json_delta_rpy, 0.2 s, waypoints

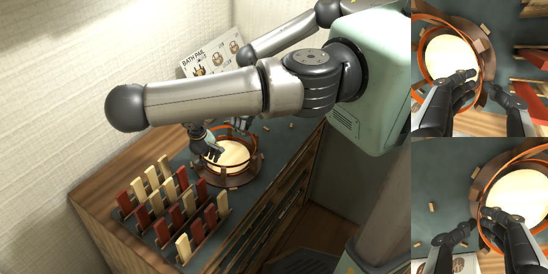R 469 126 116, -1 0 -100, -35 94 0, 4, tips 0 -13 143, 23 10 145, 0 8 146, -23 11 146. L 396 322 116, 7 -21 -98, -34 91 -22, 13, tips 0 16 144, 23 -15 147, 0 -15 146, -23 -15 147. Base. Camera -314 628 951, 67 -29 -68, -44 -90 -5

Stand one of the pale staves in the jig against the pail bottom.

{"right": {"position": {"x": -0.1, "y": -2.4, "z": 0.0}, "grip": 0.04, "thumb": {"thumb_x": 0.0, "thumb_y": -0.4, "thumb_z": 0.4}, "index": {"index_x": 0.0, "index_y": -0.1, "index_z": 0.0}, "middle": {"middle_x": 0.0, "middle_y": 1.6, "middle_z": 0.0}, "ring": {"ring_x": 0.0, "ring_y": 1.1, "ring_z": 0.0}}, "left": {"thumb": {"thumb_x": 0.0, "thumb_y": 0.5, "thumb_z": 0.5}, "index": {"index_x": 0.0, "index_y": 0.1, "index_z": -0.1}, "middle": {"middle_x": 0.0, "middle_y": 0.6, "middle_z": -0.1}, "ring": {"ring_x": 0.0, "ring_y": -0.1, "ring_z": 0.0}}}
